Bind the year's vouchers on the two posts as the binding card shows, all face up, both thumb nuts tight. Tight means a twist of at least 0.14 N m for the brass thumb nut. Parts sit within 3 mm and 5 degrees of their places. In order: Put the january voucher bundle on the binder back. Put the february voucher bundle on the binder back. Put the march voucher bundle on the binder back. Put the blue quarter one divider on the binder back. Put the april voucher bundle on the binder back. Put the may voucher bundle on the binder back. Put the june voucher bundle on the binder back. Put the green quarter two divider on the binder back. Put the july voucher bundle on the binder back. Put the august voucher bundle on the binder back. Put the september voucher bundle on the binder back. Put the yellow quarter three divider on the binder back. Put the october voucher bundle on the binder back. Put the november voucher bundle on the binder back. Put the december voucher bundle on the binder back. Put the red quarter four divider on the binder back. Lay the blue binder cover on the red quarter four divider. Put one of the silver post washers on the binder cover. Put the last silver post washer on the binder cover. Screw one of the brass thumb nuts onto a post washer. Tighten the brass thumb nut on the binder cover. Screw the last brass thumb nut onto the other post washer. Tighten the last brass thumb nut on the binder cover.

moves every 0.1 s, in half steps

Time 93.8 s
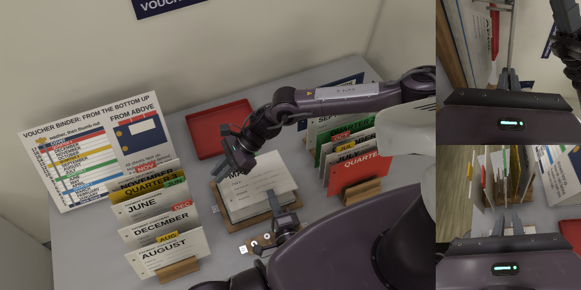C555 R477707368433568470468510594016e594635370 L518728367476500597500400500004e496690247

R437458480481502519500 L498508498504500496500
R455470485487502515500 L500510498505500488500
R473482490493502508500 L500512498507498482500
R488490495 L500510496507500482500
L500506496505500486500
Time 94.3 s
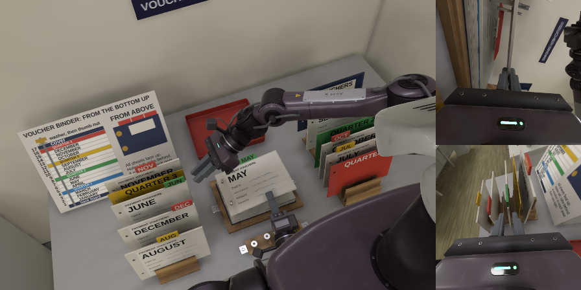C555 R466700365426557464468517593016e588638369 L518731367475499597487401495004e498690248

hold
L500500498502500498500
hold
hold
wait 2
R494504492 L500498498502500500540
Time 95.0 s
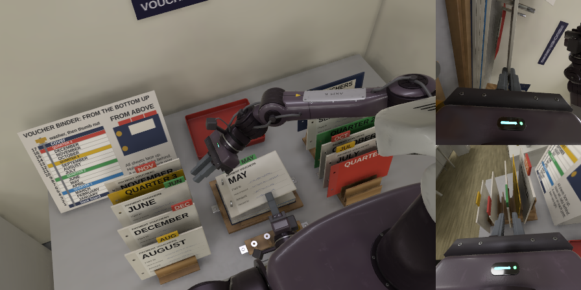C555 R466700365426557464468517593016e588638369 L518732367475498597484401494004e499690248

R483512489 L500498498502500500540
R471522482 L500498498500500500540
R465526480 L500498498500500500540
R469522482 L500498498500500500540
R479514487500500500484 L500498500500500500536
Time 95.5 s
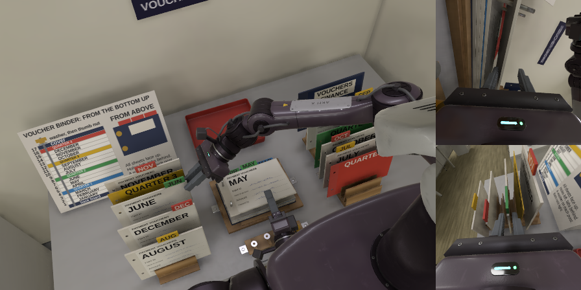C555 R459705362426557464467517593016e581641367 L517732367475498597484402494044e499690248

R492506493
hold
hold
hold
hold
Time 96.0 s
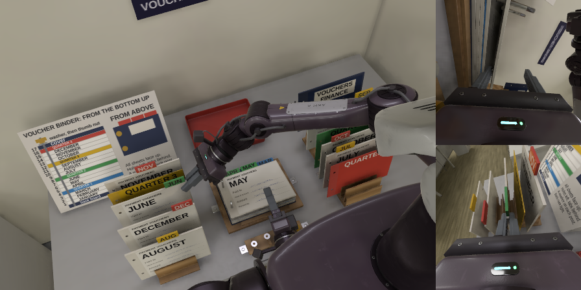C555 R458706361426557464467517593004e579642366 L518732367475498597484402494072e499690248

hold
R504490500
R508478503
R517456513
R531438520498500502500 L502498496
R552422531 L503498488
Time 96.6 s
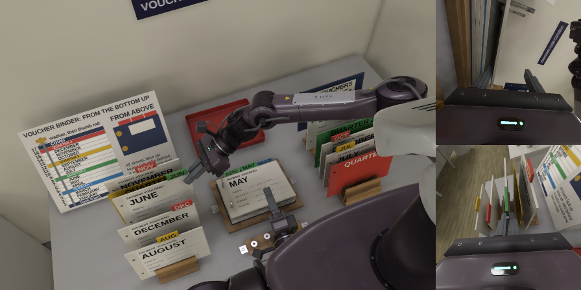C555 R461698364426557464468517593004e584638369 L517732367475498597484402494072e499690248

R575420537 L509498477
R593436542 L514494461502500502500
R609458543 L515488447504500502460
R619474544 L496476440510496505460
R623482542 L474462442519494511460
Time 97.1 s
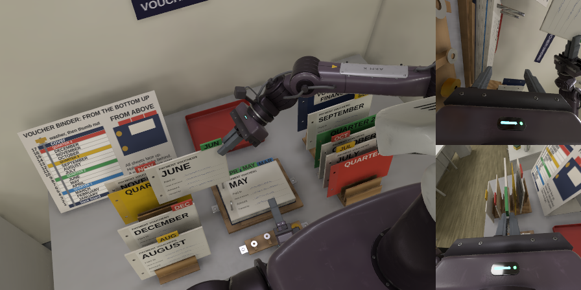C555 R488684376426556464468517593004e609629370 L519729356474494596486401491072e498688240

R619488540496500498500 L451454447527494518500
R606490535490500497500 L433450452533492522500
R581490519473498492500 L425448455535490522463
R556490502459498485500 L427448453535490522500
R535490490449500481500 L429448452535490522500
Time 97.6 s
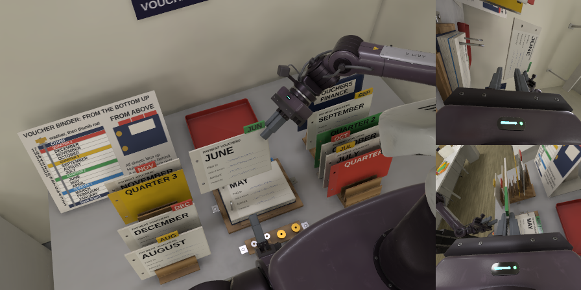C555 R514681383430553453469536588004e622625367 L502716343471462588506408462025e493687235

R525490484443500480500 L435446456533490520500e505494492
R523488482441500480500 L450438471525494514500e493494484
R521486485445500480500 L467434488517496509500
R513490487459500485500 L482448497
R507494492475500492500 L492466501502498502500
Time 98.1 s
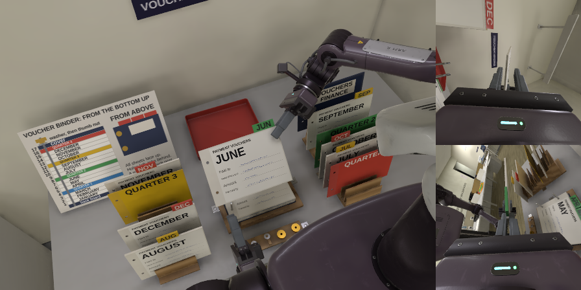C555 R520678380437536431480578559004e613624370 L491700337473443577518418446025e489685231

R504496494488500497500 L498482500
R502496494 L500492500
hold
hold
hold
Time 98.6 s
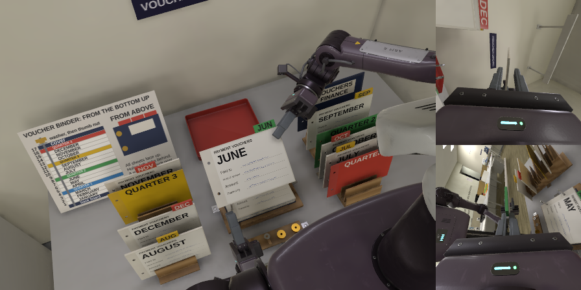C555 R521678379438533429481582554004e612624370 L490698338473442577519418446025e487685230

L498494504
L495486512
L490478525
L488474533
L490478529
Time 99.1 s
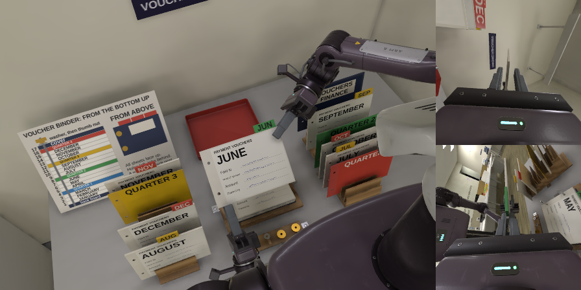C555 R520678379438533429481582554004e612624370 L489694343473442577519418446025e483686233

L493484516500502500475
L496490506
hold
hold
hold
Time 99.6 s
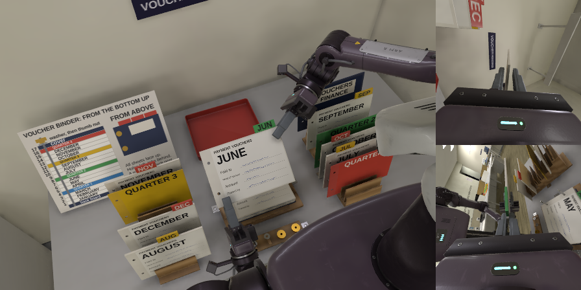C555 R520678379438533429481582554004e612624370 L488692346473442577519418446011e481686234

hold
hold
hold
R500498498500500500514
R500498498500500500512
hold
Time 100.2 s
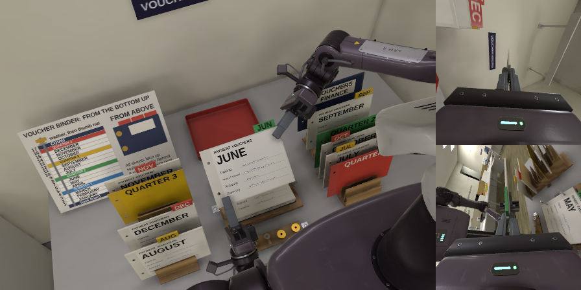C555 R520678379438533429481582554004e611624370 L488692346473443577519418446005e481686234

hold
hold
hold
hold
R506496502
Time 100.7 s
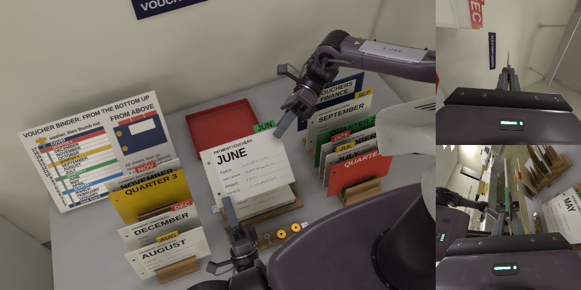C555 R521677379438533429481582554016e612624370 L488692346473443577519418446005e481686234

R513492511
R521488523504500500500
R526484528508498499500 L500500500
R524482525522496501500 L504508504496500498500
R513488513536494500500 L509522509488500495500
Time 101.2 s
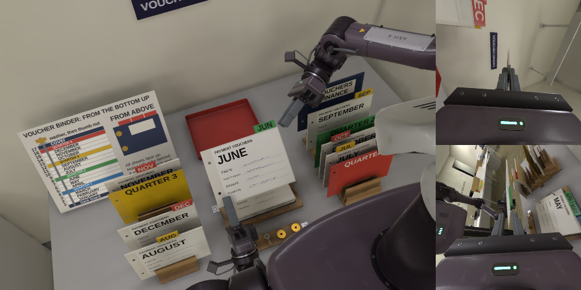C555 R526674386439541432480575563016e612617371 L488693347473445579518416448005e481686234

R494510498546492501500 L515542519475500490500
R471534486554490501500 L524560531465500486500
R452560475556490500500 L526570536459500485500
R438580468556492500500 L527574538457500485500
R432590464554492501500 L528574534459500485500
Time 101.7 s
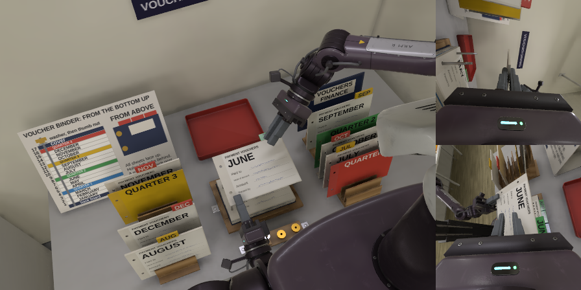C555 R515689381444570455472535589016e616617370 L495712356468480592507402481005e483687235

R430590466554492501500 L526570528463500484500
R432588466550492501500 L519562521473500488500
R436584468542494501500 L511548511484500493500
R442574474526498502500 L504530504
R452564477514500501500 L500516498
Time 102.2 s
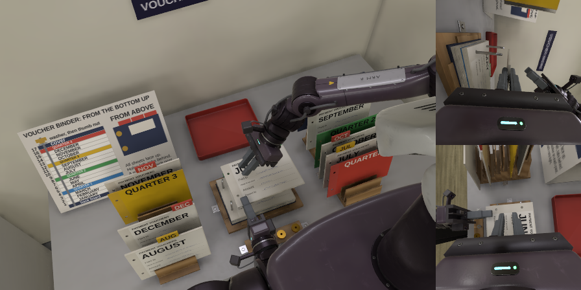C555 R498711374446581480467502594016e605625371 L499725361467500594500400500005e488688238

R469544484 L500506498
R483526489
R494512496
R498504496
hold
R500500498
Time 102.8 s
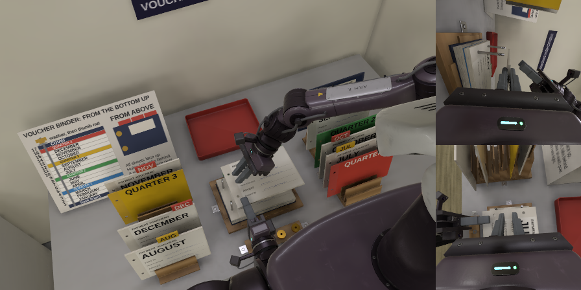C555 R494717373446582481467500594016e600629371 L499726361467500594500400500005e489688239

hold
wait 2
L496500496
L488502493
L479504491
L477504489
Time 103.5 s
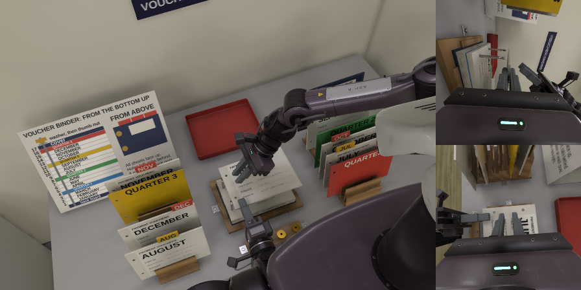C555 R494717373446582481467500594016e600629371 L496726360467500594500400500005e487688238

L481506491
L488506495
L496506496500500500500
L500508498500500502500
L500514498499500508500
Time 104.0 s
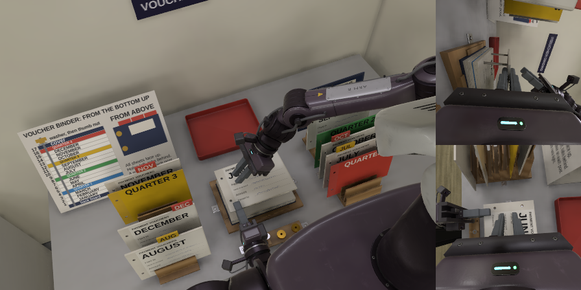C555 R494717373446582481467500594016e600629371 L493729359467500594501400500005e486688237

L500518498497500512500
L500516498495500514500
L500512498497500512500
L500506498498500506500
hold
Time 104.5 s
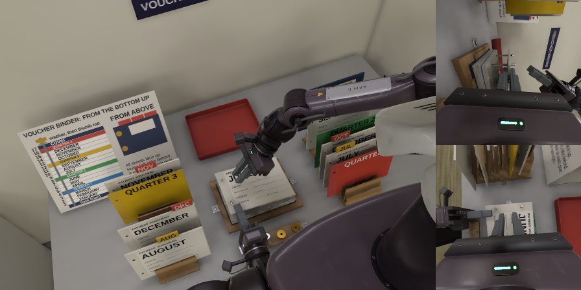C555 R494717373446582481467500594016e600629371 L493733359467500594511401503005e486688240

hold
R497494490497504508509 L500498498500500500540
R495488480491510517500 L500498498500500500540
R494480466482518531500 L500498498502500500540
R491468460475526546500 L500498498502500500540
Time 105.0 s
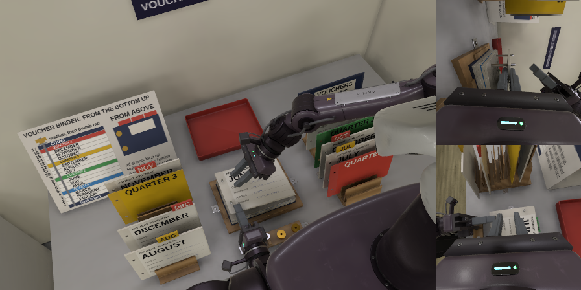C555 R493714369434572480474503597025e607634370 L493733359467500594511401504005e486688240

R497458460471530552500 L502498498500500500540
R504450466470532556500e583556453 L502498498500500500533
R512446473470534558500e575554447
R519444479468534558500 L500500496
R529444484468532558500 L501500490
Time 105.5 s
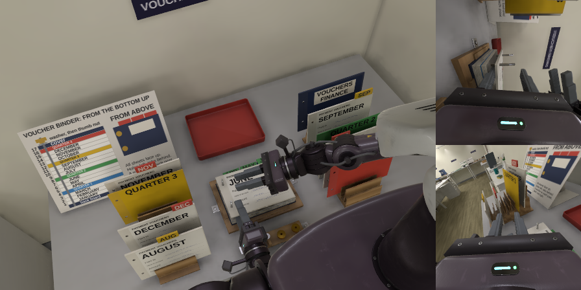C555 R495701361404525491498525597025e629649356 L494733359467500594512401504053e486689240

R539446489470534558500 L505498480
R548452493470534558500 L512490465
R554458495470534558500 L517480457502502502463
R558472498470534558500 L520460467503512510500
R562482498470534558500 L521440485501524522500
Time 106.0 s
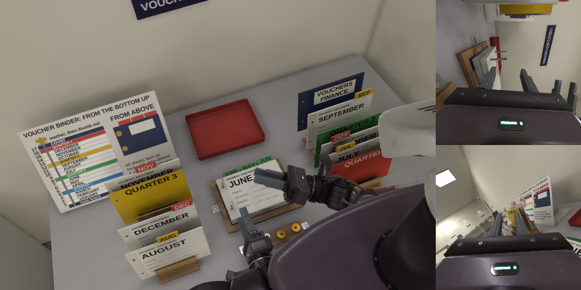C555 R508690360406474523506553585025e637665338 L497728351471498596515401502048e483686233

R568492498468534558500 L522430507502540534500
R576500497468534558500 L527428520505550542500
R586510496470534558500 L538436532507556548500
R592518494470534556500e459560358 L551444541505558550500
R596528490469532554500e451548335 L563454552505556548500
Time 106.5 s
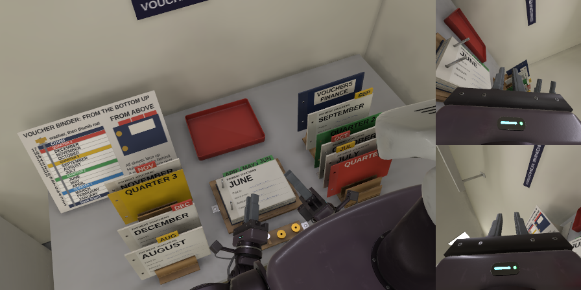C555 R530691360442444560494576565025e629682309 L507710357518492598549415484016e452678238

R595534488473530552500e439530334 L574462559505556548500
R573532489478524537500e441512367 L576470563505558550500
R548524491485516523500e456502413 L572474562505558550500
R524514496493508512500 L568478560503558550500
R510504499 L564480558503558550500
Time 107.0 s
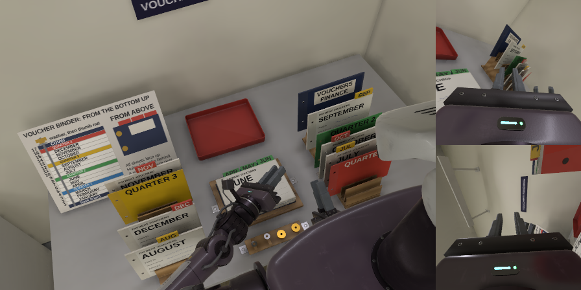C555 R547698357472443577481582554025e618686280 L527702373566508575565444448016e438671264

L560482556503558550500
L555482553503556550500
L549482551503556550500
L545484549503556548500
L541490545503550544500
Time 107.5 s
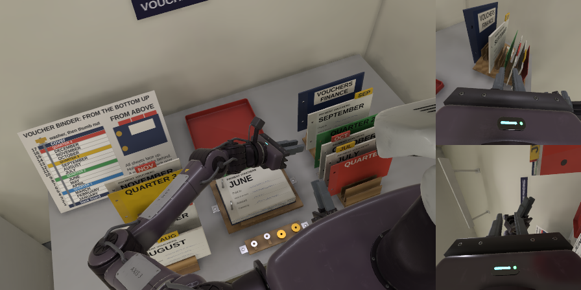C555 R547698358472443577481582554025e618686279 L541698388585541534547474415016e441657302

L538498538502540536500
L531502522501524522500
L523506509501510510500
L510504501
L502500500
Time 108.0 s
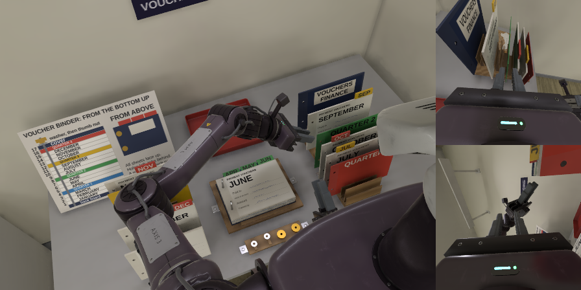C555 R547698358472443577481582554025e618686279 L548700394581556518532483407016e452647319

hold
hold
hold
hold
hold
L508504499
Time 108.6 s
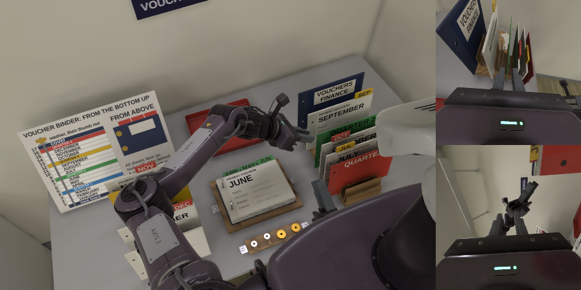C555 R547698358472443577481582554025e618686279 L549700395581556518533483407016e452647319

L518512501
L532522504
L541526507500500502500
L534522506
L522514503500500500484
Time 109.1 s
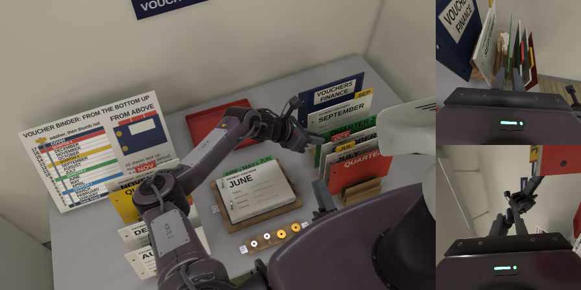C555 R547698358472443577481582554025e618686279 L557706396581557517532483407016e460649322

L510506499
L502500498
hold
hold
hold
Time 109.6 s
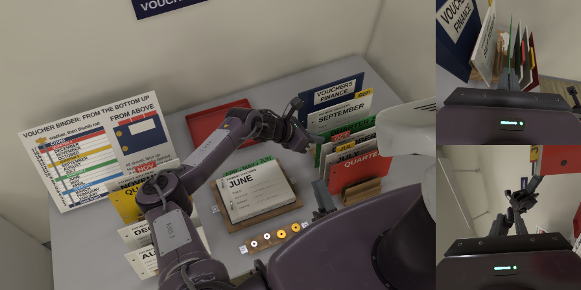C555 R547698358472443577481582554025e618686279 L558706396581556518532483407002e461649322

L500496498
L496490498
L492478499
L478456497
L462438494
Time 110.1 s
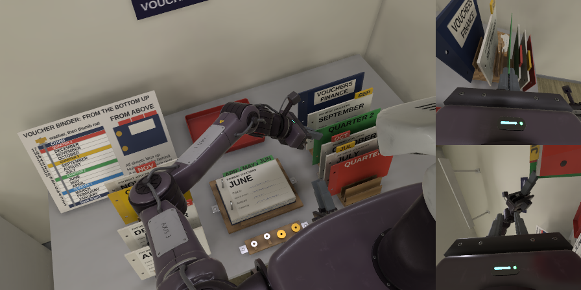C555 R547698358472443577481582554025e618686279 L554700397581557518532483407001e458647322

L437424488
L419422481
L400436472
L386458465
L377474460
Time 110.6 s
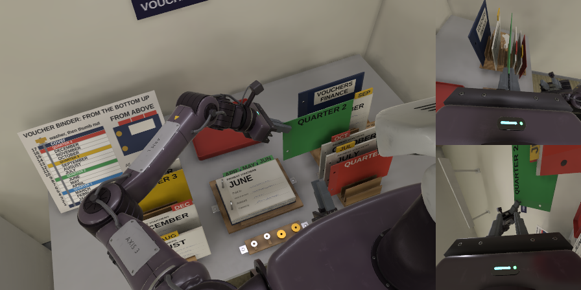C555 R547698358472443577481582554025e618686279 L528684390581557518533483407001e439639312

L377484456
L383488453496500498500
L395488457490500497500
L425490461475502490500
L456490465459502485500
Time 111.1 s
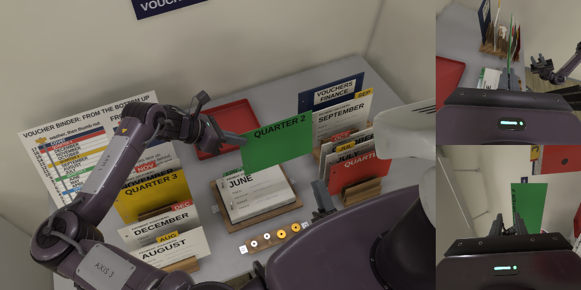C555 R547698357472443577481582554025e618686279 L501681379583554510531469410001e426634298

L480490469447500481500
L492488470441500480500
L496490470440500478500e525482543
L496488474447500479500e521468539
L497490480461500486500e516472531
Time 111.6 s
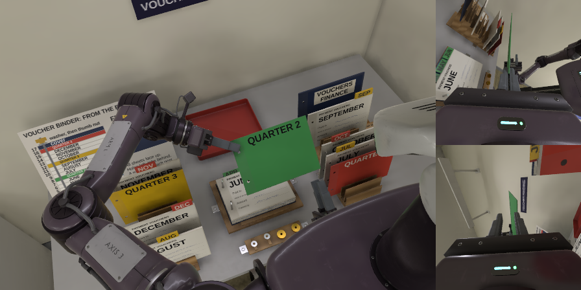C555 R547698358472443577481582554025e618686279 L498678372592537486521424439001e430629306

L499492488475500492500e511480521
L501496492488500495500
L502498496496502498500
hold
L502500498500500500500
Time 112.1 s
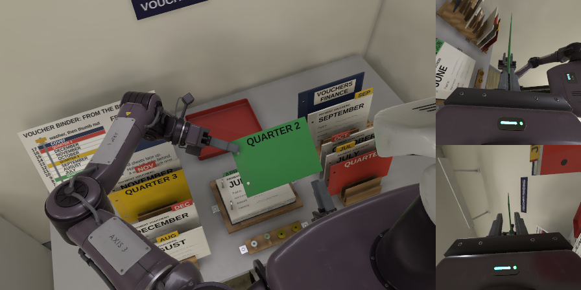C555 R547698358472443577481582554025e618686279 L497677371593533482519418445001e432626309

hold
hold
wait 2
L504498498
R502500500 L506498498
hold
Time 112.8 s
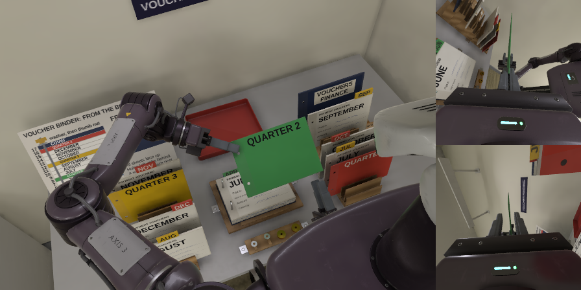C555 R547698358472443577481582554025e618686279 L498678371593533483519418446001e432627308

hold
hold
R500494506
R497488514e500500502
R492480525500502500500e500500502
R490474531
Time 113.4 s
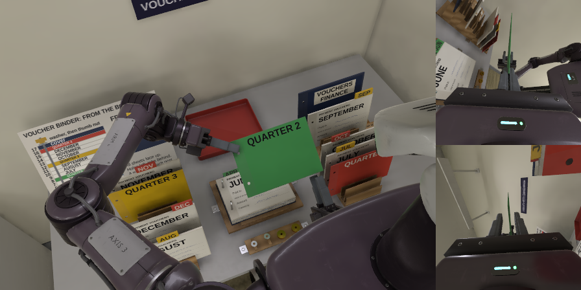C555 R546696361473443577481582554025e618686280 L498678371593533483519418446001e432627308

R490476527
R495486516500500500475
R498494506
R500496500
hold
